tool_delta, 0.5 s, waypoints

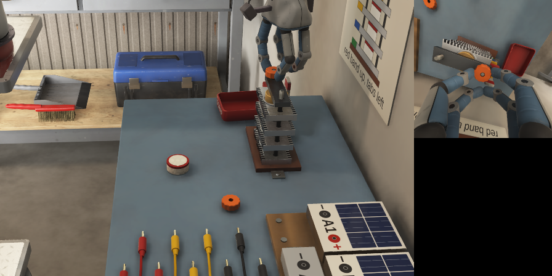R 147 454 952, 1 100 0, -44 0 90, 25, tips 19 -20 146, 18 20 146, -18 6 141, -18 -6 141. Camera 1455, 1 54 84, 100 -1 0

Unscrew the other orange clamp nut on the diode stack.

R505512500500500411486t500515494i501475490m500493496r500507496
